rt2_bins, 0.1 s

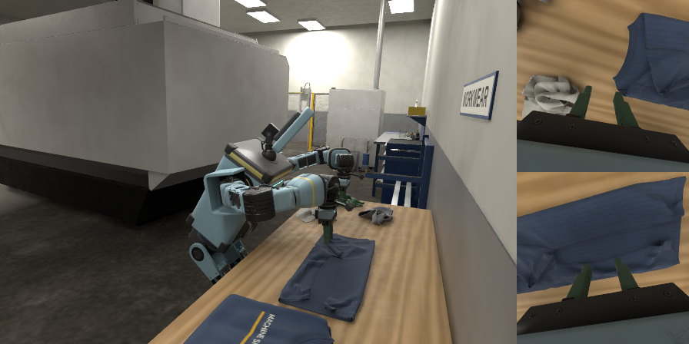R 473 -223 957, 9 0 -100, 0 -100 0, 43. L 435 267 968, 1 1 -100, 0 -100 -1, 41. Base. Camera 699 -1393 1449, -40 89 -20, 91 41 2

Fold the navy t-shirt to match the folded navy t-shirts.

0 128 128 128 128 128 128 156 128 128 128 128 128 128 161 127 142 128
